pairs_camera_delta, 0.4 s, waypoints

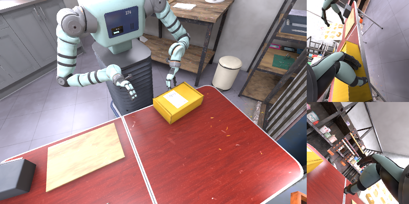R -97 -21 696, 46 89 1, 28 -14 -95, 70, tips 13 -2 104, 17 80 106, 4 81 106. L 118 -92 864, 29 75 59, 57 -63 52, 33, tips 13 -16 104, 18 -61 106, 4 -63 105. Base. Camera 636, -5 -66 -75

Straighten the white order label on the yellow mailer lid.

R: position x=+0 y=+0 z=-1 rotation rx=-0.6 ry=+0.0 rz=+0.0 grip=-1 thumb thumb_x=+0 thumb_y=+0 thumb_z=+0 index index_x=+0 index_y=+0 index_z=+0 middle middle_x=+0 middle_y=+0 middle_z=+0 | L: position x=+16 y=+20 z=-19 rotation rx=+0.4 ry=-0.4 rz=+0.4 grip=+2 thumb thumb_x=+0 thumb_y=+1 thumb_z=+0 index index_x=+0 index_y=-2 index_z=+0 middle middle_x=-1 middle_y=-1 middle_z=+0 | base forward=+0 left=+0 turn_left=+0.0
